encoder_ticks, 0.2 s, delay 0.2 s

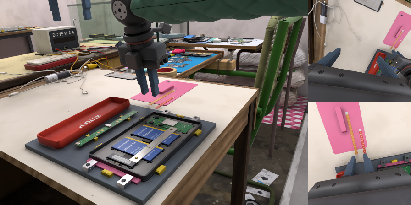R joints 91 14 -92 97 79 -87 89, 756 147 48, 19 -3 -98, -11 -99 0, 23. L joints 108 59 -95 99 100 -99 40, 778 400 235, 0 0 -100, 0 -100 0, 110. Torso joints 458. Camera 239 -161 253, 80 46 -37, 48 -88 -6
3084,2212,996,3150,2947,1053,3063,23,3277,2717,971,3171,3191,922,2507,110,458

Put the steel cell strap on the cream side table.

3093,2274,994,3315,2953,1033,3163,23,3278,2716,972,3169,3192,921,2505,110,456
